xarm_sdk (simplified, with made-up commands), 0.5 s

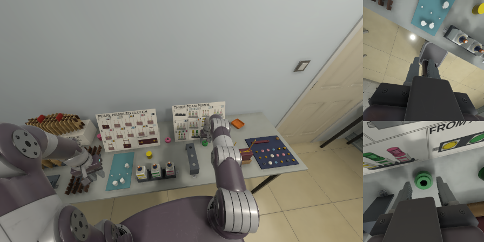R 566 -349 42, 0 0 -100, -15 -99 0, 60. L 342 292 301, -1 -1 -100, 18 -98 1, 22. Base. Camera 21 -20 913, 67 -17 -73, -24 -97 0
right.set_servo_cartesian([566.2, -349.4, 41.7, 180.0, -0.1, -8.8])
right.set_gripper_position(540)
left.set_servo_cartesian([341.8, 292.4, 300.5, 179.7, 0.4, 10.6])
left.set_gripper_position(199)
base.move(0.0, 0.0, 0.0)

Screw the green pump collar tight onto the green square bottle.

right.set_servo_cartesian([565.7, -348.9, 15.8, 180.0, -0.2, -8.8])
left.set_servo_cartesian([342.2, 292.3, 300.1, 179.7, 0.4, 10.6])
base.move(0.1, 0.1, 0.0)
